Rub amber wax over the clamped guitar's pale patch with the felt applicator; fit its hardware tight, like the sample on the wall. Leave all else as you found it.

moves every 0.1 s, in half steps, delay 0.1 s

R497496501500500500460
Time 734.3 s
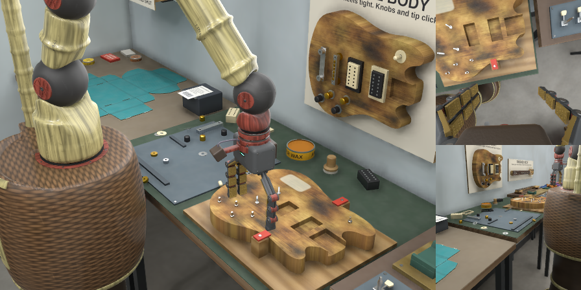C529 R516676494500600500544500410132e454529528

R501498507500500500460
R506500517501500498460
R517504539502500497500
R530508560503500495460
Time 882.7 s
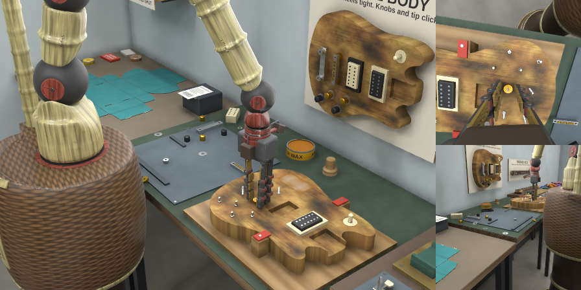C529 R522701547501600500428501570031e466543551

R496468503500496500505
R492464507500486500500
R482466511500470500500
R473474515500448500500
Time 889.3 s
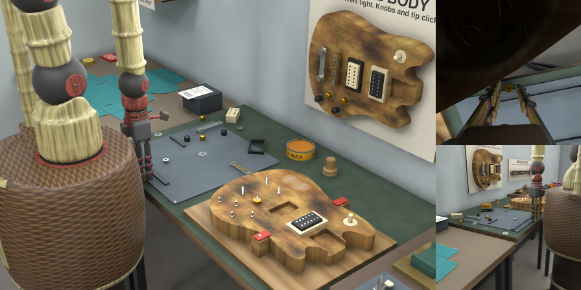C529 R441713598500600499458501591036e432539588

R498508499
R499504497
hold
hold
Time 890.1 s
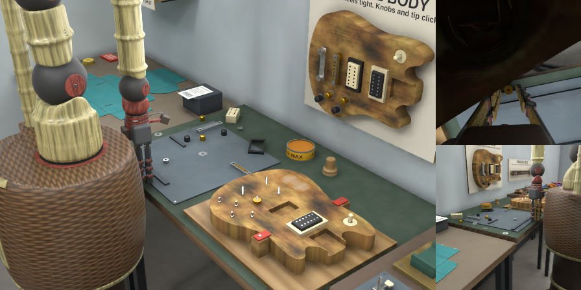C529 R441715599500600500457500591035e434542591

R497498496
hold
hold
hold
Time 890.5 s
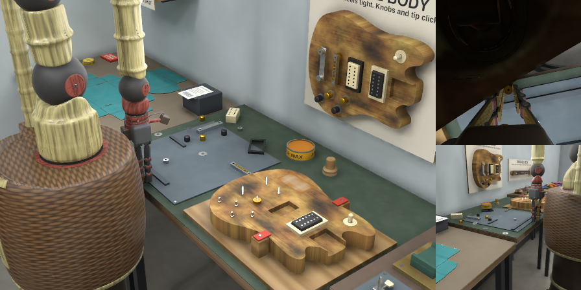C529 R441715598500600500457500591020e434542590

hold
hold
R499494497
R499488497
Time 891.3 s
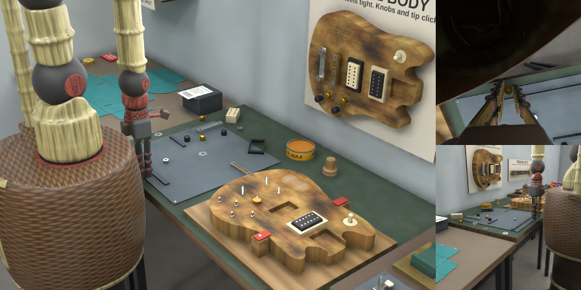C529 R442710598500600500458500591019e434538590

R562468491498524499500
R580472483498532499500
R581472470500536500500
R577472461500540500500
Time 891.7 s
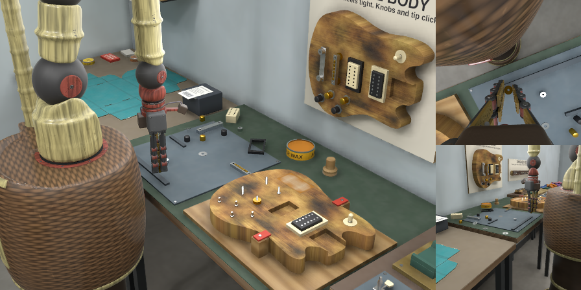C529 R456704596500600500476500597019e445532589

R577472456498542499500
R587466448500550500500
R600462439500558500500e504486422
R612464439503560502500
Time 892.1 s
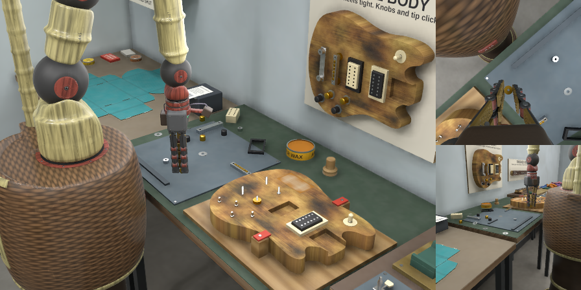C529 R473698585499600500511500599019e454528579

R619468443504560505500
R623470448509560509500
R620472450515558515500
R620476450522558519500
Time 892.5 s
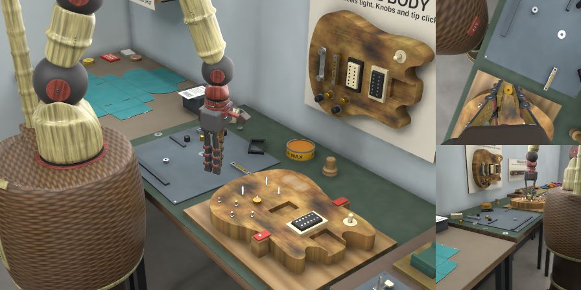C529 R499692573494600508553496585019e459527564

R618482449522558522500
R615492450520558525500
R612502455517554528500
R592512462513544526500
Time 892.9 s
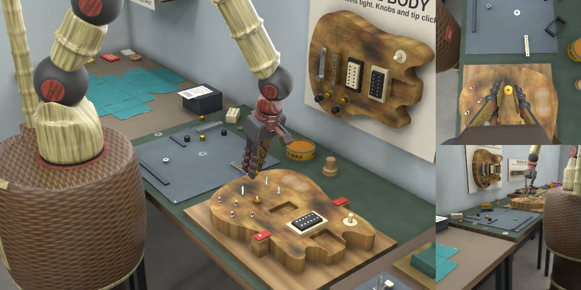C529 R524689562484595528584498554019e473536550

R568516472508534518500
R538514485504522509500
R516508495501510503500
R503502499
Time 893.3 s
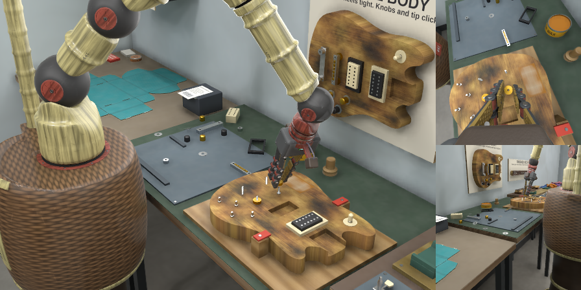C529 R538693556479590538593507535019e486549542

hold
hold
hold
hold
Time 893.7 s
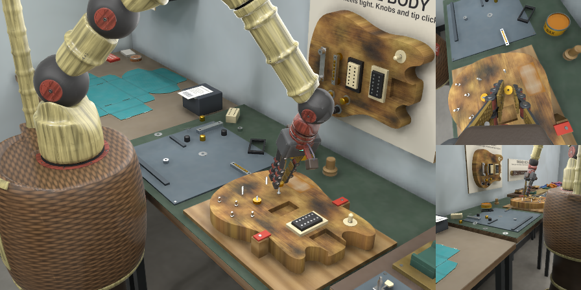C529 R538694556479590538594507535019e487550541

R497498505
hold
hold
hold
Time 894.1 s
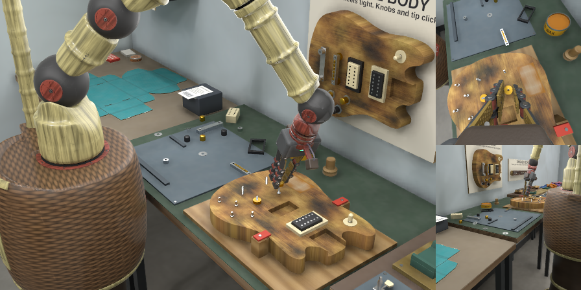C529 R538694557479590538593507535019e487550542

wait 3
R496498500
R496502500
R496506500
R496506500
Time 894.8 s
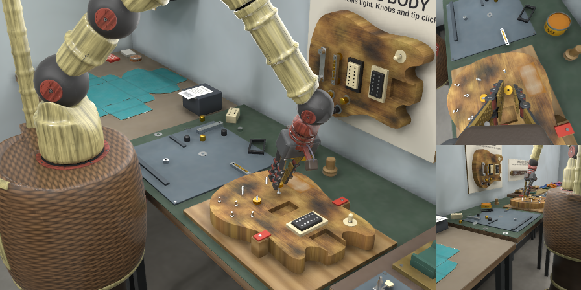C529 R538695556479590538593507535019e487550542

R497506501
R497508501
R497508501
R497508501
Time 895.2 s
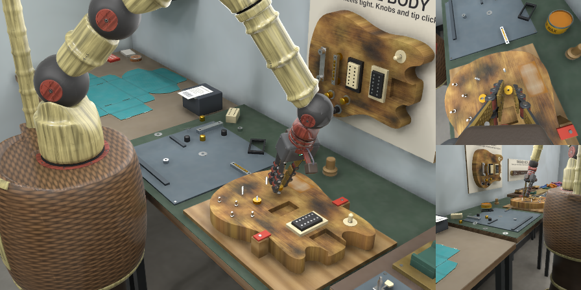C529 R538697556479590538593507535019e488551541

R497508501
R497508501
R497504501
hold
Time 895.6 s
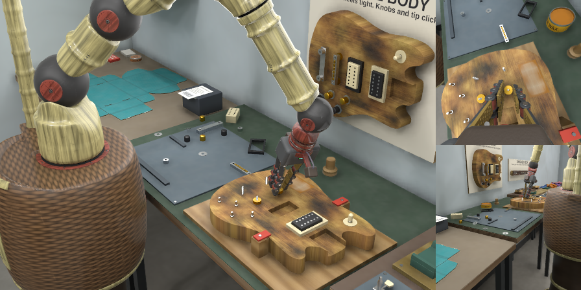C529 R538699556479590538593507535020e489553541

hold
R497498501500500500511
hold
hold
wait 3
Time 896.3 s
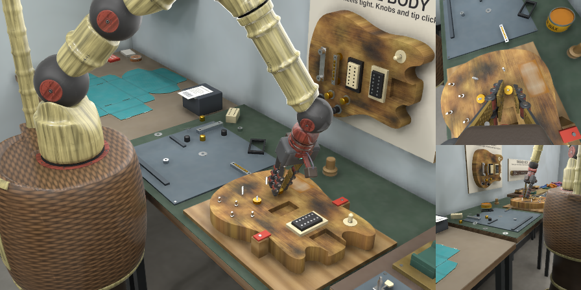C529 R538699556479590538593507535021e490553541

hold
hold
hold
hold
R497496501495500497500
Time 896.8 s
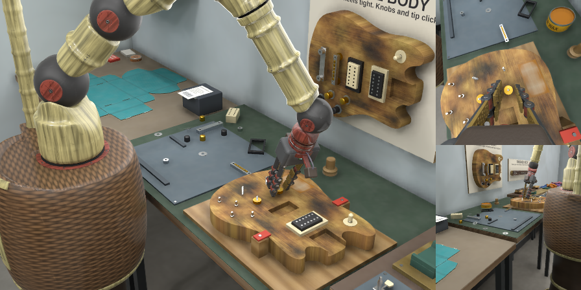C529 R538699556479590538593507535031e490553541

R496496503490500494500
R494496503483500490500
R495498502476500486500
R496498503472500484500
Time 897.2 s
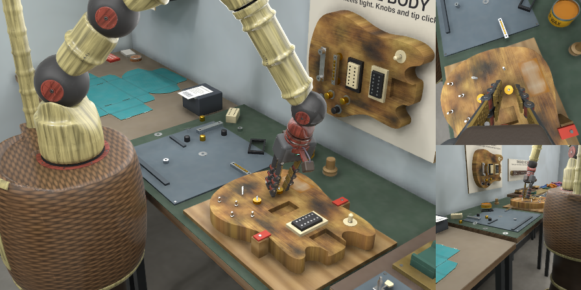C529 R538700557484594529594505534031e487550544

R496498503474500485500
R497496501474500485500
R497496501474500485500
R496496503479500488500
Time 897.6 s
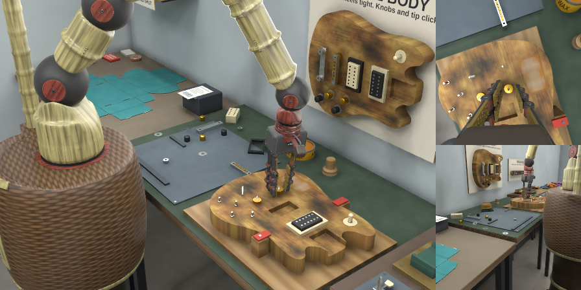C529 R538700557495599509594502533031e483544552

R496496503486500492500
R497496501493500496500
hold
hold
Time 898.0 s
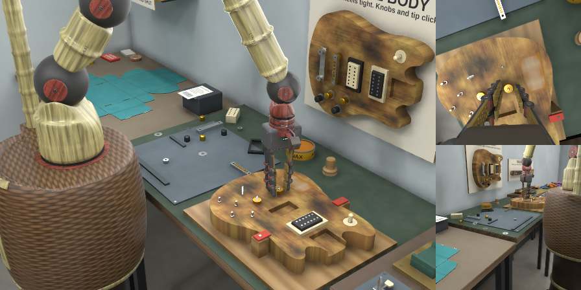C529 R537700557500600500594500533031e480542556

R497496501500500500469
hold
hold
hold
hold
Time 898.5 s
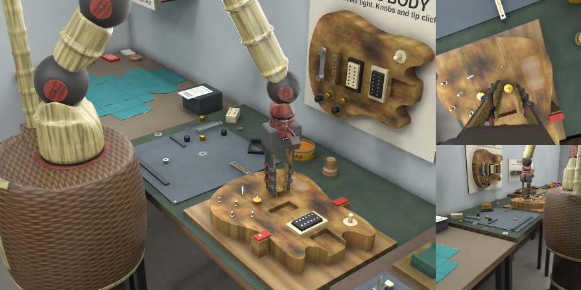C529 R537700557500600500594500533030e480542556

hold
hold
hold
hold
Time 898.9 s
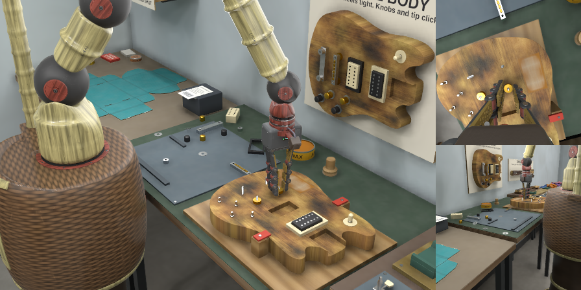C529 R537700557500600500594500533020e480542556

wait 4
R496496500
hold
hold
R496496500498522499500
R496496500498548499500
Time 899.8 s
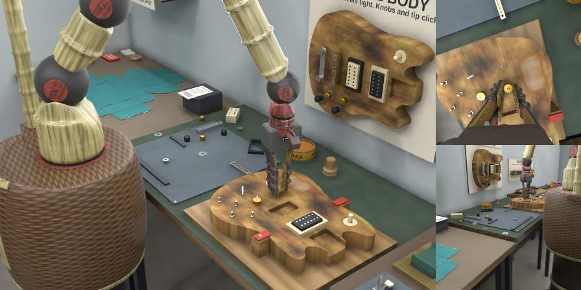C529 R537700557500600501594500533019e480542556

R496496500500576500500
R496496500500596500500
R496496500500606500500
R496496500500608500500
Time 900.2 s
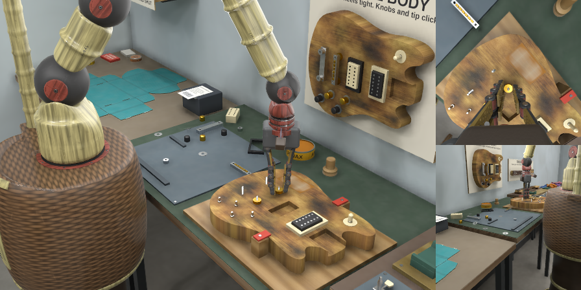C529 R537700557500600500598500482019e480542556

R496498500500610500500
R496498500500610500500
R496498500500610500500
R496498500499608502500
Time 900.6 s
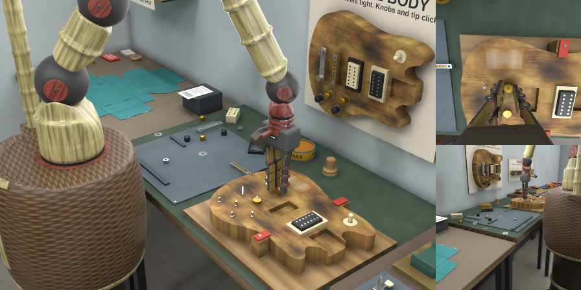C529 R537700557500600500555500417019e480542556

R497498498499608502500
R497498498500610500500
R496498500498610499500
R496498500498608499500
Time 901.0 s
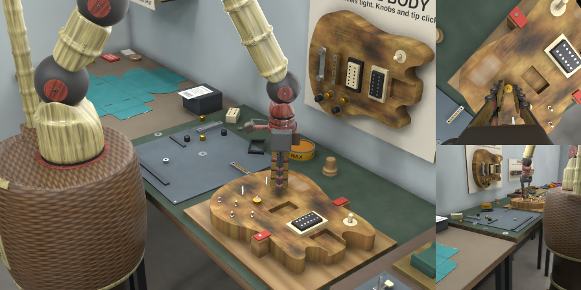C529 R537700557500600500478500402019e480542556

R497498498500608500500
R497498498500610500500
R497498498499610502500
R497498498499608502500
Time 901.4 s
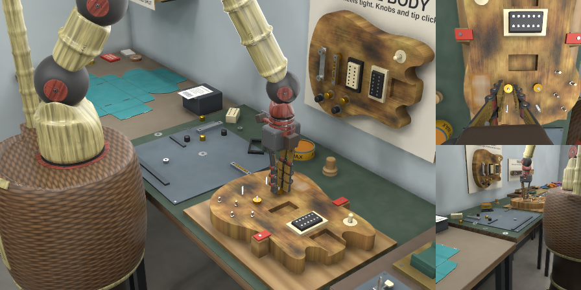C529 R537700557500600500414500448019e479542556

R497498498500608500500
R496498500498608499500
R496498500497610501500
R497498498499610502500
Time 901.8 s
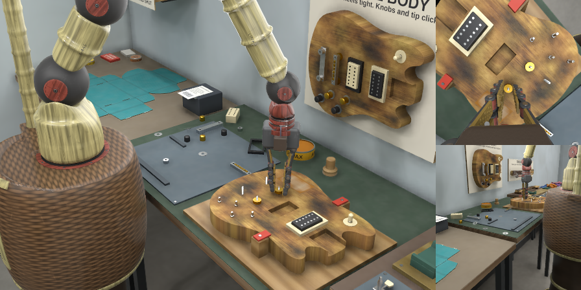C529 R537700557500600500403500526019e479543556

R497498498500608500500
R497498498498604499512
R497498498498586499500
R497498498500558500500e511504501
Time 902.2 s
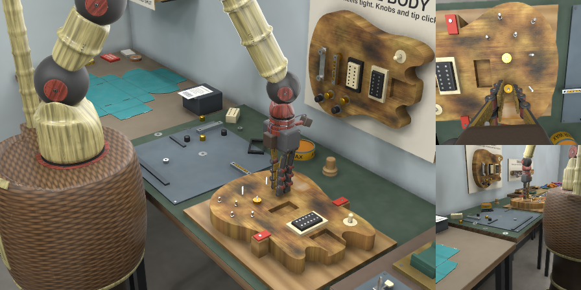C529 R537700557500600500451500587019e479543556

R497498498500510500500
R500496500500464500500
R496498503500424500500
R496496503498400499500
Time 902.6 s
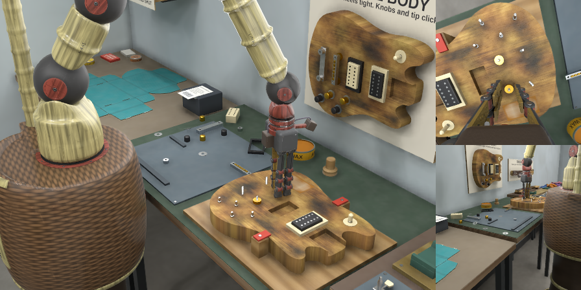C529 R537700557500600501462499592031e480543556

R497496501498392499500
R497496501500390500500
R497496501502388501500
R498496499500388500500
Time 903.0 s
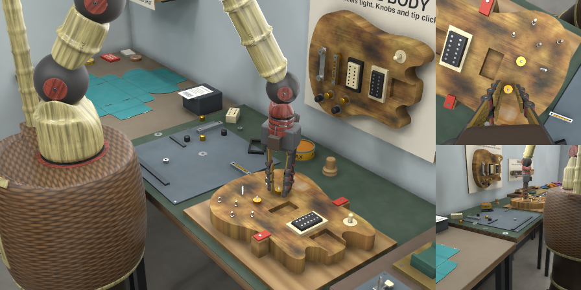C529 R537700557500600500408500539031e480543557

R500496500500390500500
R497496501500390500500
R497496501500388500500
R497496501500388500500
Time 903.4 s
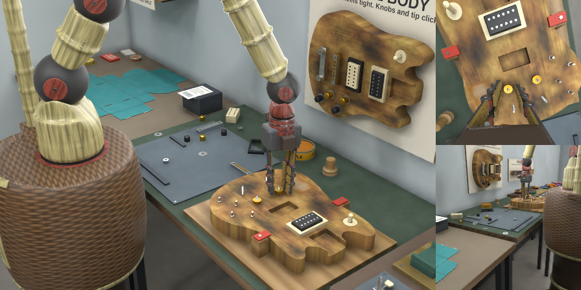C529 R537700557500600500409500458031e480543557

R497498501500390500500
R497498501500390500500
R497496501500388500500
R497496501500388500500
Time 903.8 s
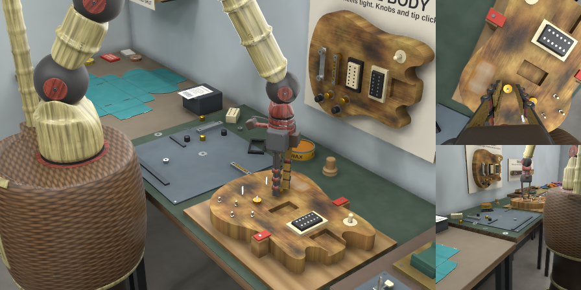C529 R537700557500600500470500405031e479543557

R497498501500390500500
R497496501500390500500
R497496501500388500500
R497496501500388500500
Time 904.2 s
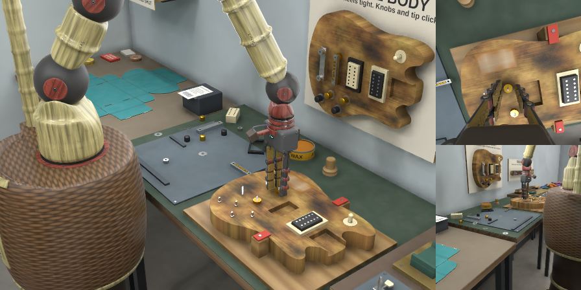C529 R537700557500600500550500414031e479543556

R497496501500388500500
R497496501500390500500
R497496501500390500500
R497496501500388500500
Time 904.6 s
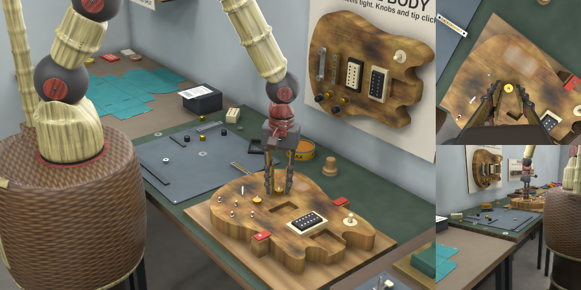C529 R537700557500600500595500470031e479543556

R497496501500388500500
R497498501500390500500
R499498502500390500500
R497496501500392500469
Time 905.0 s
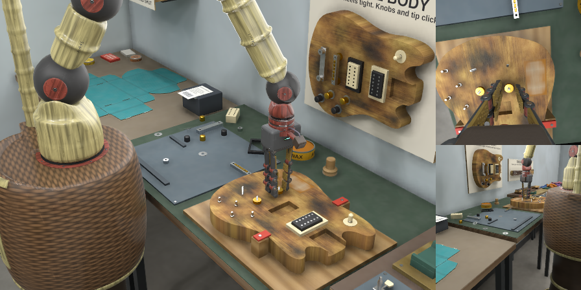C529 R537700557500600500581500559031e479543556

R497496501500412500500
R497496501500436500500
R497496501500466500500
hold
